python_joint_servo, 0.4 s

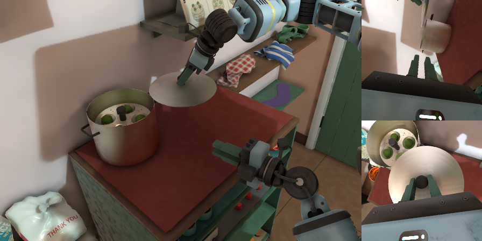R joints 109 58 -92 107 65 -64 48, 584 -294 228, 56 7 -83, 12 -99 0, 31. L joints 16 2 -54 119 -59 -44 -41, 413 -59 181, 95 -31 -1, -1 1 -100, 16. Torso joints 468. Base. Camera 304 495 699, 28 -75 -60, -95 -32 -4
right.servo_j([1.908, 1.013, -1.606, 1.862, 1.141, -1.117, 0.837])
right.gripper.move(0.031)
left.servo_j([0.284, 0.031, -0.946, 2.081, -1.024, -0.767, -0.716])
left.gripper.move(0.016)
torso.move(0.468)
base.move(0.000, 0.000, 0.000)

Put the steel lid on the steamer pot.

right.servo_j([1.927, 0.744, -1.604, 1.571, 1.200, -1.095, 0.751])
right.gripper.move(0.000)
left.servo_j([0.282, 0.032, -0.945, 2.078, -1.025, -0.765, -0.712])
torso.move(0.469)
